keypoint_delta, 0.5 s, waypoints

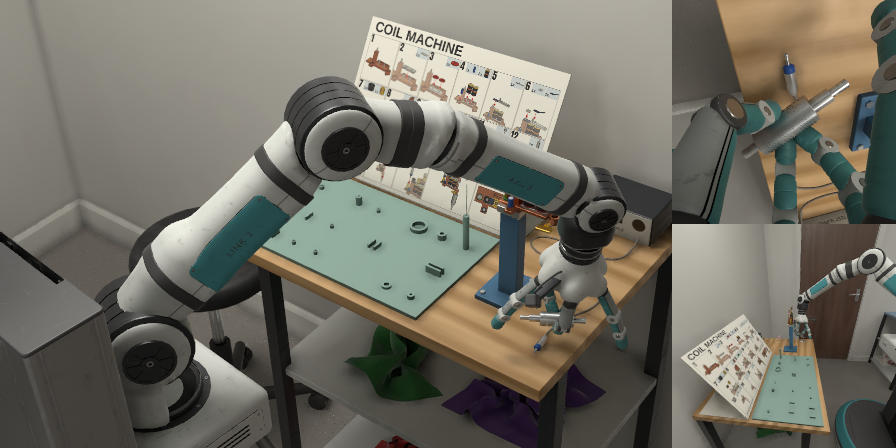R 268 1113 1252, -10 98 18, 18 -16 97, 16, tips 0 -18 147, 92 -30 144, 9 13 146, -8 13 147, -93 -31 144. Base. Camera 1162, -4 59 81, 100 6 0

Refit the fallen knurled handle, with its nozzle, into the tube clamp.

R417472487573497498559504470t500518489i500500500m492487492r509485490l500500500 B500500500
